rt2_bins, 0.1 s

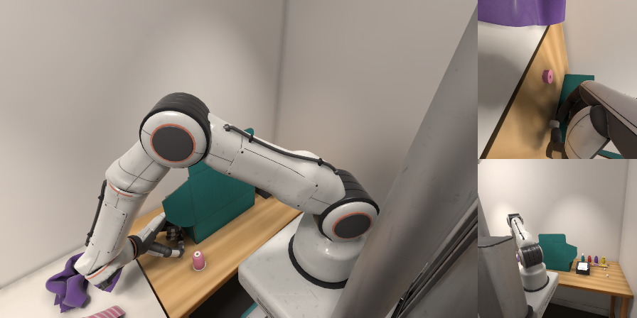R 445 215 16, -30 -71 -64, 92 -39 0, 3, tips 25 48 154, 26 82 156, 9 61 100, -14 57 90, -30 56 81. Base. Camera -63 377 675, 65 -54 -53, -64 -77 -1

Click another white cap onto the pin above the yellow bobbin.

0 133 129 137 131 128 132 255 127 128 128 128 126 128 128 128 127 128 128 127 128 128 127 128 128 128
